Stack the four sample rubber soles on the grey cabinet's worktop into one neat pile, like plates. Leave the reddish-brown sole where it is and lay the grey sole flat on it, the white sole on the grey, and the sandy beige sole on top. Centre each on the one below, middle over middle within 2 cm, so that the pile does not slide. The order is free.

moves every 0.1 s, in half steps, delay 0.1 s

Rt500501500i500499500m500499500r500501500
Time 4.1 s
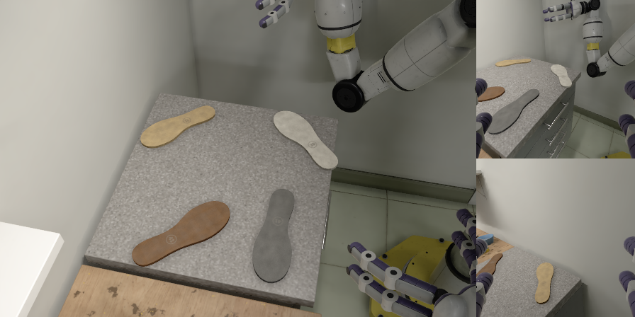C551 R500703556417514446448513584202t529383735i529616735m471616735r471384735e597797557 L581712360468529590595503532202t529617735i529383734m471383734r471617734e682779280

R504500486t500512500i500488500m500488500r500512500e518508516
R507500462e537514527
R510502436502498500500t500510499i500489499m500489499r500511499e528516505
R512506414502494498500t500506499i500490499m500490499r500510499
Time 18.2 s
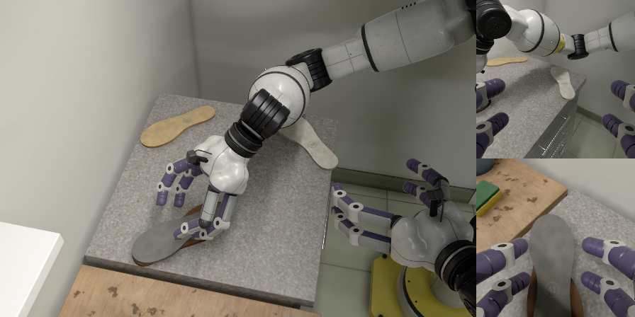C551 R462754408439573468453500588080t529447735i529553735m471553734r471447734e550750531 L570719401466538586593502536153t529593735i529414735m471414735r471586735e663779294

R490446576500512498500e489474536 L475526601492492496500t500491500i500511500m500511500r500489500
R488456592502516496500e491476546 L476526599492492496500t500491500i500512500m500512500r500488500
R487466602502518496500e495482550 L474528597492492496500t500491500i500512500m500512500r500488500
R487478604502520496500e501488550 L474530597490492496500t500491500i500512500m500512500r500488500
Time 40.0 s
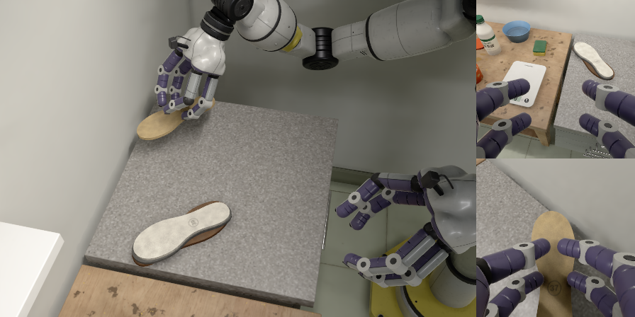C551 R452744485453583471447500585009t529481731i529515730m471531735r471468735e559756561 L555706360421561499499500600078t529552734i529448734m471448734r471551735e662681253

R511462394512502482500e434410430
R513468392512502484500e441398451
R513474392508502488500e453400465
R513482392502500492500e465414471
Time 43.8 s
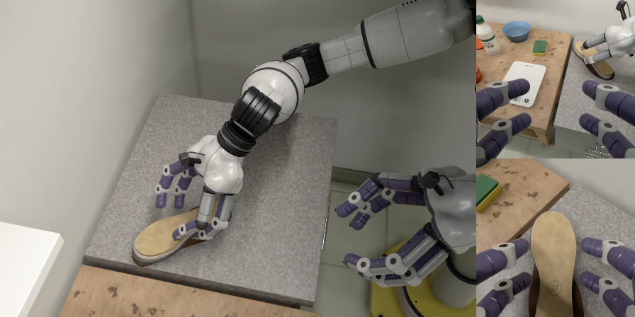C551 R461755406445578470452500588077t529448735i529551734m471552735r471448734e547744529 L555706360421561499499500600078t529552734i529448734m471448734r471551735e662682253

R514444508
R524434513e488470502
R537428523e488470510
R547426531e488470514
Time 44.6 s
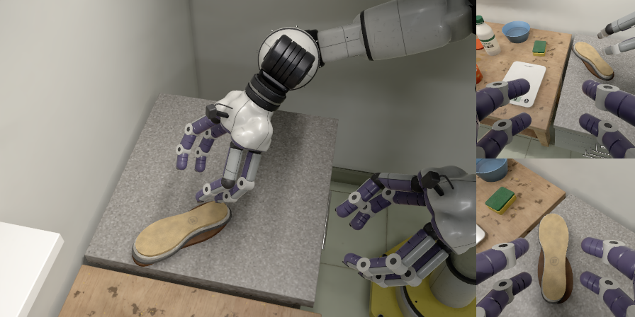C551 R480728416444577469452500588077t529448735i529551734m471552734r471448734e544735535 L555706360421561500500500600078t529552734i529448734m471448734r471551735e663682253

R543464527e494480508
R530474519e490468512
R516488512e492474510
hold
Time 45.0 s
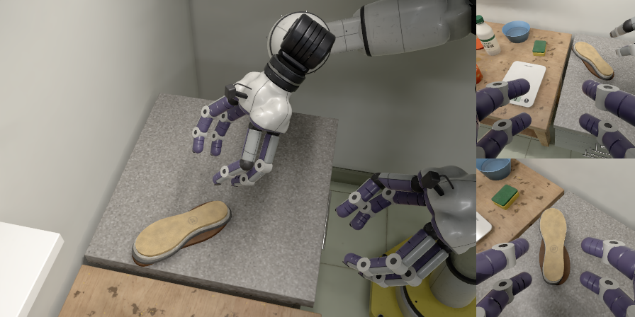C551 R487722421444577470452500588077t529448735i529551734m471552734r471448734e543731539 L555706360421561499499500600078t529552734i529448734m471448734r471551735e663682253

hold
hold
hold
hold
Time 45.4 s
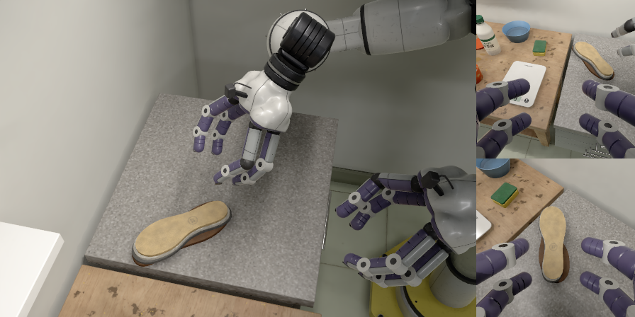C551 R487722421445578470452500588077t529448735i529551734m471552734r471448734e543730538 L555706360421561499499500600078t529552734i529448734m471448734r471551735e662682253

hold
hold
hold
hold
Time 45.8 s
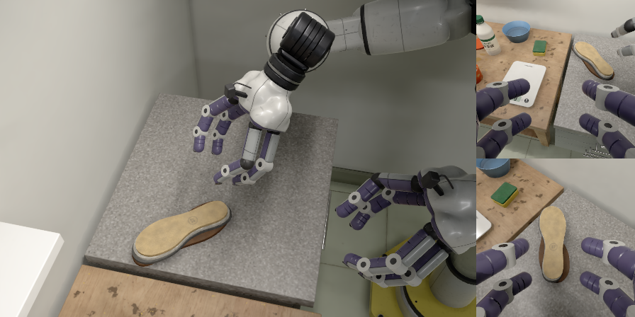C551 R487722421445578470452500588077t529448735i529551734m471552734r471448734e543730538 L555706360421561499499500600078t529552734i529448734m471448734r471551735e662681253

hold
hold
hold
hold
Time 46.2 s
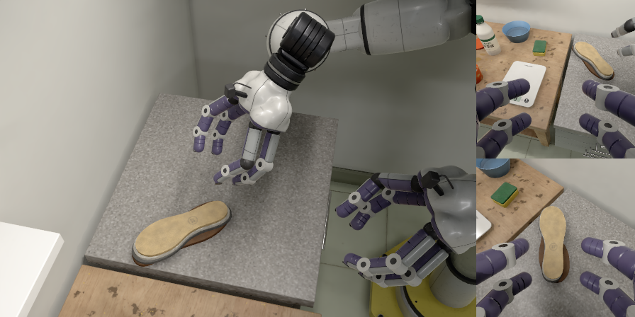C551 R487722421445578470452500588077t529448735i529551734m471552734r471448734e543730538 L555706360421561499499500600078t529552734i529448734m471448734r471551735e662681253

done
